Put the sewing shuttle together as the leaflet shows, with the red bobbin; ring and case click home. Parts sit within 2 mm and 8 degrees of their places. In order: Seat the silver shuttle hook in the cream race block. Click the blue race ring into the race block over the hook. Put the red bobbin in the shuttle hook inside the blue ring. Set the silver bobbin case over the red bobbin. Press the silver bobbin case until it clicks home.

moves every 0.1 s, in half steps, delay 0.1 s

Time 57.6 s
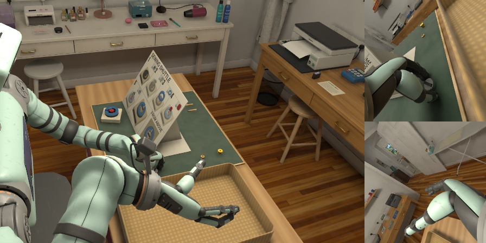C538 R526614348574513566557538427080t513490603i518589604m503590605e458628274 L494739472500600501433500425037t513485605i517436606m504435605e412709487

Lt500495500i500507499m500511500
Lt500498500i500503499m500505500
Lt500497499i500505499m500499500
Lt501492498i500507499m500499499
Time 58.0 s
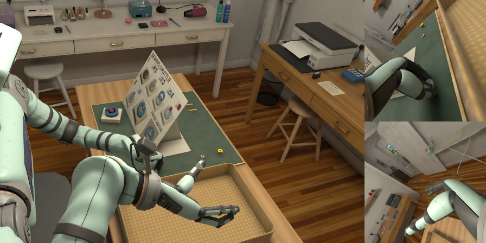C538 R526614348574513566557538427080t513490603i518589604m503590605e458628274 L494739472500600501433500425022t513479605i517445606m504446606e412709487

Lt501488497i500509498m500501499
Lm500503499
hold
hold
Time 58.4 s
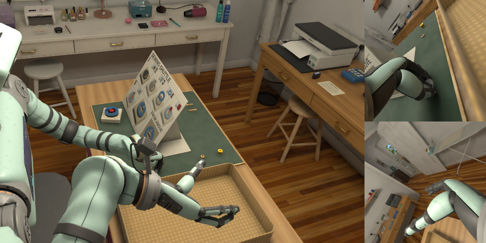C538 R526614348574513566557538427080t513490603i518589604m503590605e458628274 L494739472500600501433500425020t513478605i518446606m504445605e412709487

L496482502e504496505
L494462506499500497500e501496505
L486442517503498490500e490498510
L473432531510496483500e472498521
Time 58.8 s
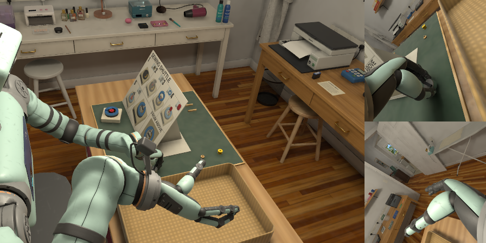C538 R526614348574513566557538427080t513490603i518589604m503590605e458628274 L494735473501600500433501425020t513478605i518446606m503445605e412708487

L453436554515494470500e438494547
L437448572519494460500e404482569
L430462584521494459500e389466577
L428470592521492464500e386452573
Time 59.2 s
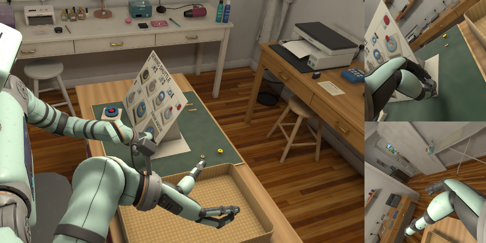C538 R526614348574513566557538428080t513490603i518589604m503590605e458628274 L486722484522597511439522424020t513478605i518446606m503445605e399706497

L432478597518492473500e395442562
L439480601514490483500e408436551
L444482604513490494500e424430544
L444484604510490503500e436426539
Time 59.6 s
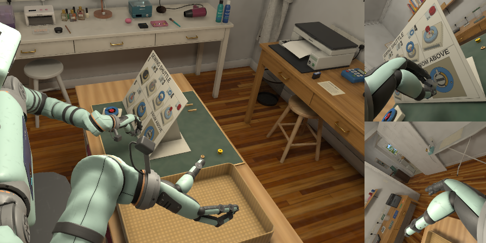C538 R526614348574513566557538427080t513490603i518589604m503590605e458628274 L472716506541588525451544425020t513478605i518446606m503445605e376694512

L442488605500490512500e445416535
L437494605492490518500e451404532
L433500600483490525500e458392529
L433504593476490530500e472382525
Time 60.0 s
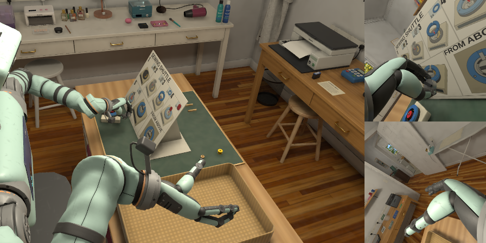C538 R526614348574513566557538427080t513490603i518589604m503590605e458628274 L458715533530592527452538421020t513478605i518446606m503445605e361668522

L436508583470492531500e486390517
L443512571470494529500
L454518556477494524500
L464522542483494518500
